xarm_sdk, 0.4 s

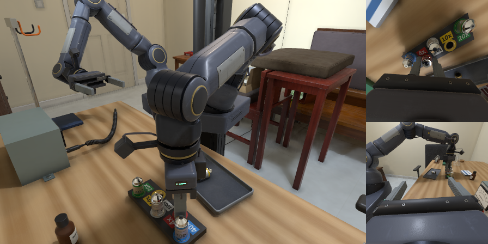R 445 -44 150, -4 100 -7, 100 4 7, 110. L 615 372 35, 0 0 -100, -76 -65 0, 29. Camera 861 565 370, -72 -53 -45, -59 81 -1
right.set_servo_cartesian([444.7, -44.4, 149.8, 135.7, -84.4, 136.7])
right.set_gripper_position(850)
left.set_servo_cartesian([615.2, 372.3, 34.6, -180.0, -0.3, -49.2])
left.set_gripper_position(224)

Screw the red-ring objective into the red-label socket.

right.set_servo_cartesian([444.9, -44.4, 149.7, 135.3, -84.4, 137.1])
left.set_servo_cartesian([615.4, 372.8, 34.9, -180.0, -0.3, -17.7])
left.set_gripper_position(147)
